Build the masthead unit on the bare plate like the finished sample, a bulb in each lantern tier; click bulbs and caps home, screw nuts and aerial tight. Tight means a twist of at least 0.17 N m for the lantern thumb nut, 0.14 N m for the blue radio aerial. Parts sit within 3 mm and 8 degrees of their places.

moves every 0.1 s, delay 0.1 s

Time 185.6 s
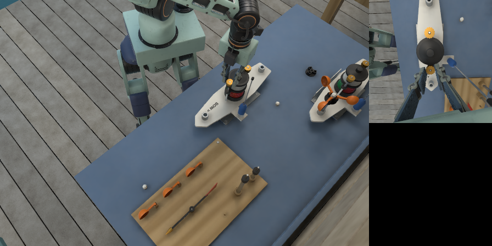C562 R539703400502600502571500429023e458599409

R499501501500554501500
R499501502500555501500e519480533
R499501502501554502500
R499501502501554501500
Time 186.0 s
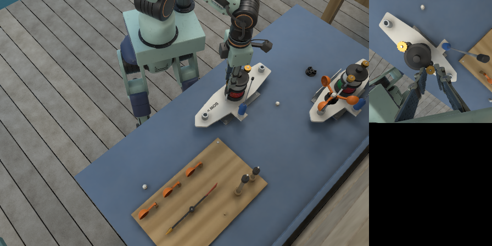C562 R540703400502600501506501400023e464592421

R499501502500554501500
R499501502500555501500
R499501503501554501500
R499501503501554501500
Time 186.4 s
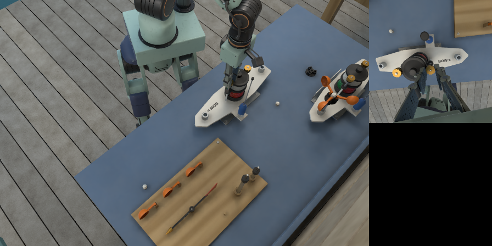C562 R540703400502600501430503428023e474586435

R499501503501553501500
R499501503501554501500
R499500503501553501500
R499500503501554501500
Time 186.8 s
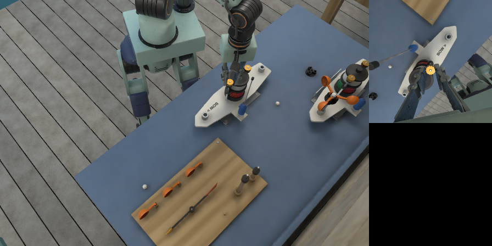C562 R539703400502600501401502512023e480584444

R499500503501554501500
R500500503501554501500
R500500503501554501500
R500500503501554501500
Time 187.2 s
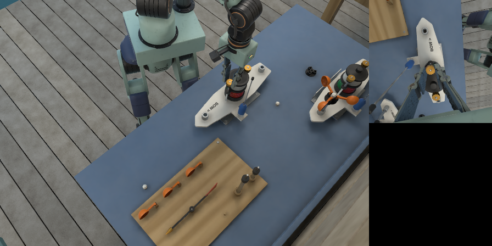C562 R539704400502600501441501581023e481584446

R500500503501550501500
R500500503501531501500
R500500502502511501500
hold
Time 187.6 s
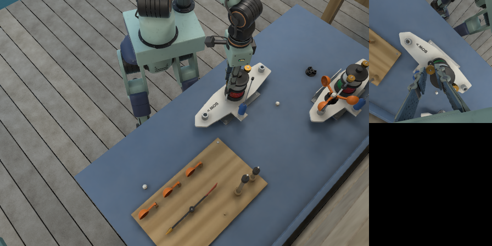C562 R539704400502600501486499599024e482584446

hold
R500500503501476500510
R500500503501454500509
R500500503501445500500e496501495
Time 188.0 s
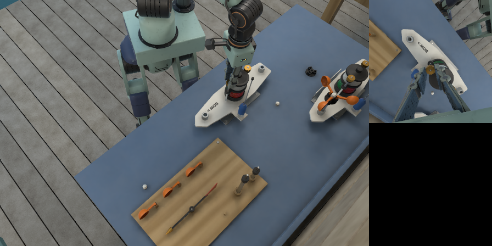C562 R539704400502600501455500589031e482584446

R500500500501444500500
R499500499501445500500
R500501500500447499500
R500501500500447499500e495501495
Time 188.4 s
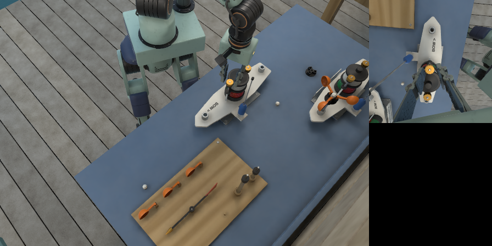C562 R539704400502600502404501527033e480584444

R500500500500446500500
R500500500500446500500
R500500501500447500500e491502488
R499500500500446500500
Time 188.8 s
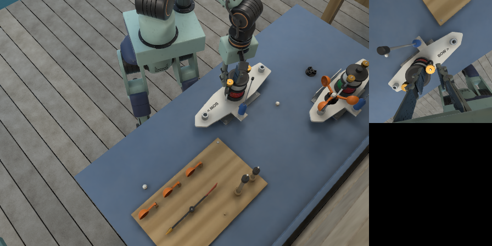C562 R539704401501600501409502458033e478585441

R499500499501445499500
R500501500501447499500e482508473
R501500500500447500500
R500500499500446500500
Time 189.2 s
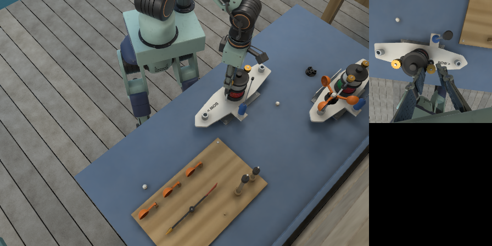C562 R539704401502600502470502405033e472587433

R500500500500447500500e479516465
R500500500500446499500
R500500499500447499500
R501500500500447500500
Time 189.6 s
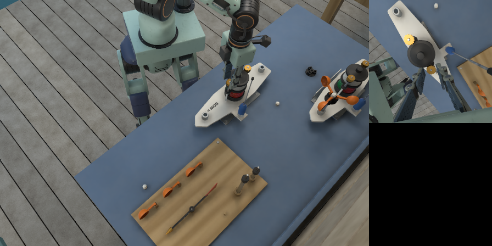C562 R539703400502600502559501419033e460596414

R501500500500448500500
R501500500500447499500
R500500500500450499480
R500501499499469500500
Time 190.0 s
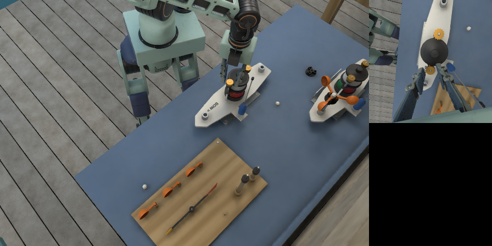C562 R539703400502600502599498484032e455607400

R500501500499492501500
R500501500500521500500e504491509
R500501501501544500500
R500501501500553500500
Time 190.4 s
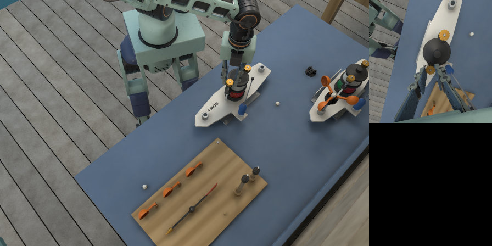C562 R539704400502600502596499472024e455606401

R500501501500555501500
R500501501500554501500
R499501501500553501500
R499501501500554501500
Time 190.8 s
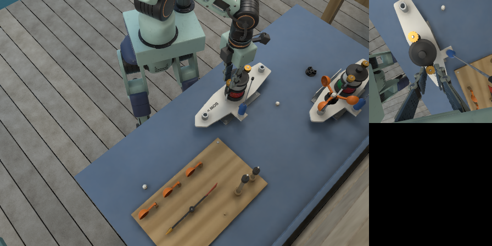C562 R539704400502600501535501406023e463593419

R499501502500555501500
R499501502500554501500e521487532
R499501502500554501500
R499501502501554501500
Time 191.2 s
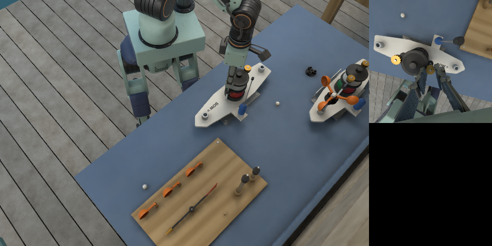C562 R540704400502600501455502410023e472587433

R499501502500554501500
R499501502500553501500
R499501502500554501500
R499501502500554501500
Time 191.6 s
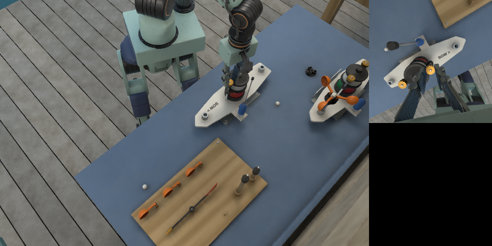C562 R540704400502600501407502462023e478585440

R499500502500554501500
R499500502501553501500
R499500502501553501500
R499500502500553501500
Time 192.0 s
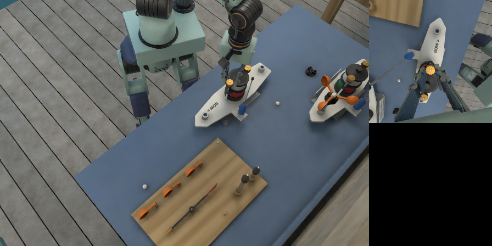C562 R539704400502600501409501541023e480584444

R499500502500554501500
R499500502501554501500
R499500502501551501500
R499500502501531501500
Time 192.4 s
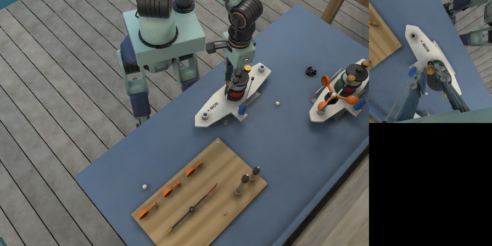C562 R539704400502600501468500595023e482584445

R499500502501510500500
hold
hold
R499500502501477501510
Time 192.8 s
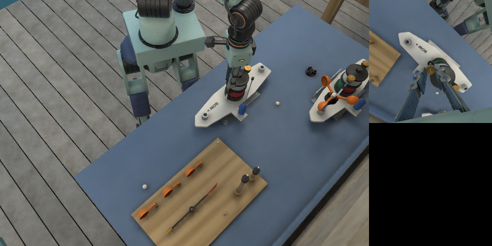C562 R539704400502600501486499599023e482584446

R499500502501454501500e497500494
R500500501501445500500
R500500500500445499500
R500500500500445499500
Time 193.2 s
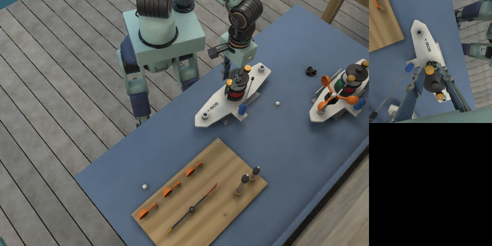C562 R539704400502600501422500562033e481584445

R500500500500447500500e495501492
R500501500500447500500
R499500500500446500500
R500500501500446500500
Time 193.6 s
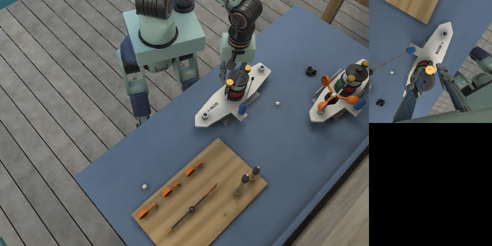C562 R539704400502600501401502487033e479584443

R500500500500446500500e491502486
R500501499501446500500
R500501499501447500500
R501500500500447499500
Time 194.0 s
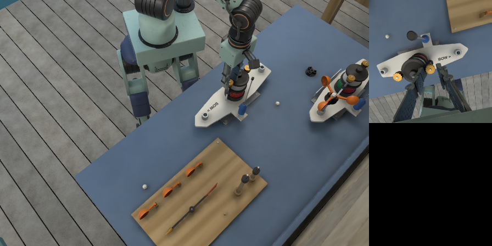C562 R539704400501600502443502418033e474586435

R500499500500447499500e481509475
R499500500500447500500
R500500499500446500500
R500500500500446500500
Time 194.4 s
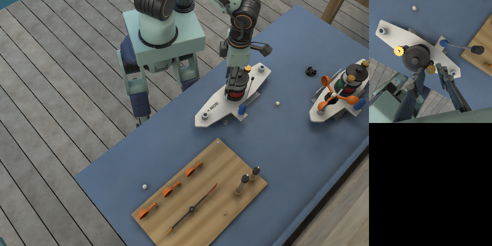C562 R539704400501600502520501402033e466590423

R500500500500446499500
R500500499500446500500e481524463
R500500499500447500500
R501500500500446500500
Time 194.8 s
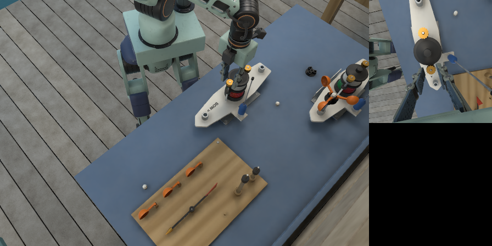C562 R539704400501600502585500448033e458601407

R501500500500449500479
R501501500500470500500
R500501500500494500500
R500501501500522500500
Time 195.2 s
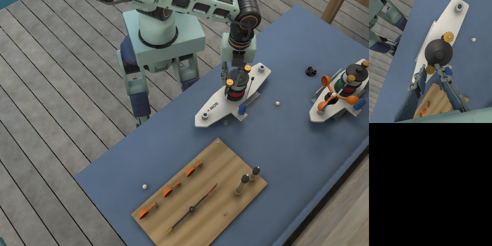C562 R539704400501600502600499492024e455607400

R500501501500544500500
R500501501500553500500
R500501501500554500500
R500501501500553501500
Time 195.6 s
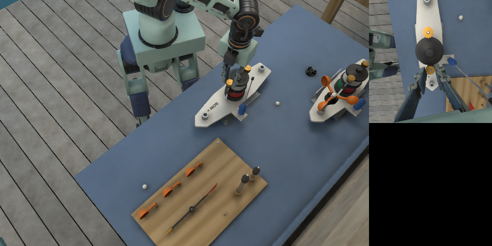C562 R539704400502600502569500428023e460597412

R500501502500554501500
R499501502500554501500e519482532
R499501502500553501500
R499501502500554501500
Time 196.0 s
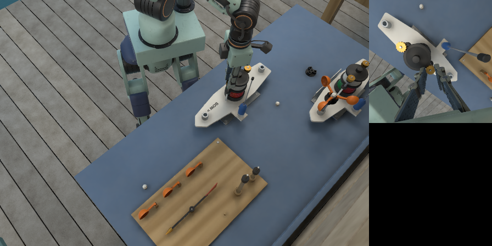C562 R539704400502600501495501400023e468589427

R499501502501555501500
R499501502501553501500
R499501502500554501500
R499500502500553501500
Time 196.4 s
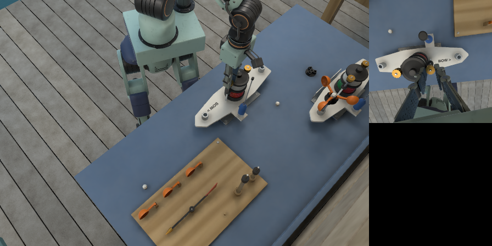C562 R539704400502600502430502429023e475585437

R499500502500554501500
R499500502500554501500
R499500502500554501500
R499500502501554501500
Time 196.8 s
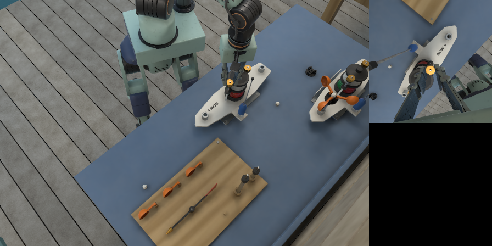C562 R539704400502600501401502513023e480584444

R499500502501554501500
R499500502501553501500
R499500502501554501500
R499499502501554502500
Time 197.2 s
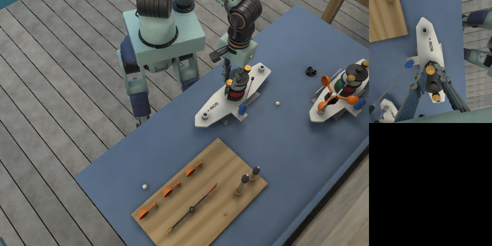C562 R539704400503600501442501581023e481584445

R499499502501550502500
R499499502501532501500
hold
hold
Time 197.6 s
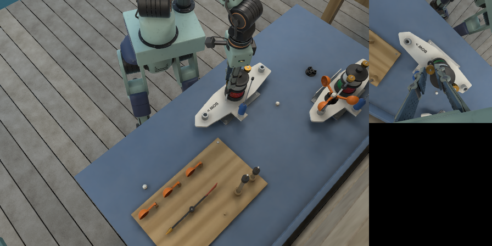C562 R540704400502600501486499599023e482584445

hold
R499499502501477500510
R499499502501454500500
R500500501500446500500e496501495
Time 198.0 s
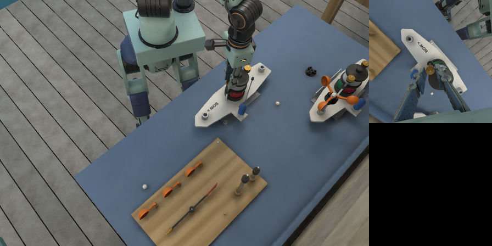C562 R539704400502600502464499593031e482584445

R500501500500446500500
R499501500500447500500
R500500501500446500500
R500500500500446500500
